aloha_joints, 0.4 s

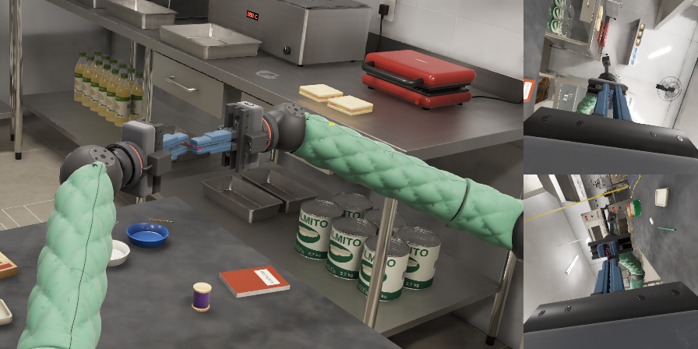R joints 62 39 -51 86 -39 51 -156, 913 -104 258, 10 99 0, -3 0 -100, 2. L joints 65 25 -55 82 129 -40 31, 939 -85 256, 15 -99 -1, 3 -1 100, 9. Torso joints 629. Camera 70 817 709, 57 -74 -37, -76 -64 11
[1.141, 0.434, -0.968, 1.428, 2.252, -0.693, 0.537, 0.09, 1.078, 0.682, -0.883, 1.499, -0.683, 0.888, -2.724, 0.02, 0.629]

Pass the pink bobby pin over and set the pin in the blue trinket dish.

[1.147, 0.431, -0.976, 1.425, 2.256, -0.687, 0.536, 0.00, 1.079, 0.682, -0.883, 1.499, -0.683, 0.888, -2.723, 0.00, 0.628]
